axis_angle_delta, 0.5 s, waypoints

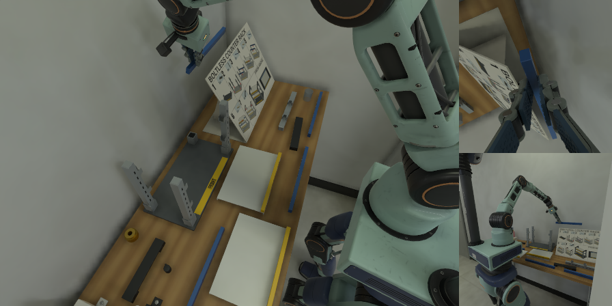R 667 -157 1139, 30 -45 -84, 95 13 27, 11. Base. Camera 216 395 1564, 33 -53 -79, -87 -50 -3

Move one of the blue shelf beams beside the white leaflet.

position: -9.2 -3.9 -3.7; rotation: -0.19 0.98 0.05 6.9; gripper: 0.0
base: -0.1 0.0 0.0
